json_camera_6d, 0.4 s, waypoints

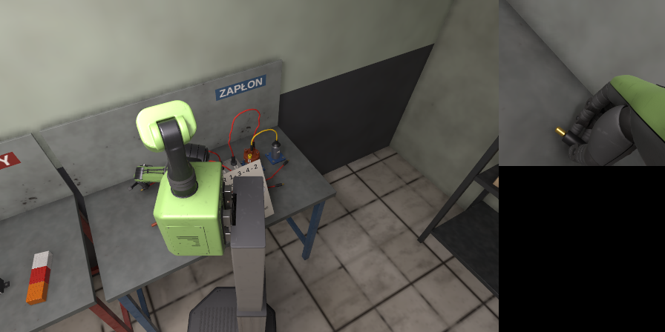R -550 108 1677, 12 61 78, -62 -57 54, 9, tips 15 34 124, 23 59 126, 6 58 125, -11 43 55. Base. Camera 1348, -1 -67 -75
{"arm": {"position": [-0.550, 0.108, 1.677], "rotation": [-0.773, 0.551, -0.315, -0.623, -0.566, 0.540], "gripper": 0.009, "thumb": [0.015, 0.034, 0.124], "index": [0.023, 0.059, 0.126], "middle": [0.006, 0.058, 0.125], "ring": [-0.011, 0.043, 0.055]}, "base": [0.000, 0.000, 0.000]}

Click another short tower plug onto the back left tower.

{"arm": {"position": [-0.550, 0.110, 1.680], "rotation": [-0.793, 0.514, -0.328, -0.603, -0.583, 0.544], "gripper": 0.000, "thumb": [0.019, 0.051, 0.118], "index": [0.022, 0.048, 0.122], "middle": [0.006, 0.050, 0.122], "ring": [-0.011, 0.043, 0.055]}, "base": [0.000, 0.000, 0.000]}
